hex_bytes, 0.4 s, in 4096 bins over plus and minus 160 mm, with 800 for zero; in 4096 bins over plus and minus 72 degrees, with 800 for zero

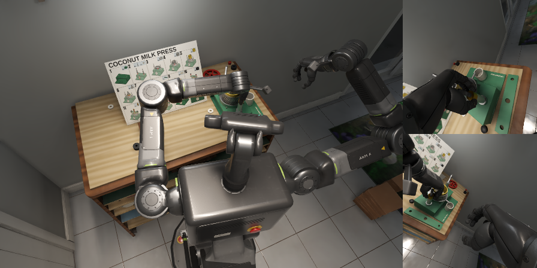R 387 657 679, 0 100 0, -36 0 93, 28, tips 15 25 124, 24 68 125, 7 68 125, -10 40 66, -22 40 59. L 188 806 721, 1 100 0, -29 0 -96, 15, tips 15 -30 124, 24 -59 125, 6 -61 125, -10 -43 56, -22 -42 51. Base. Camera 977, 1 83 55, 100 -1 0

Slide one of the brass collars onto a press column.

800800800800800800B5C8008008008008008008008008008008008008008008007FF801804800800800DC57F38C98368167928288017A6821800800800800800800800800800
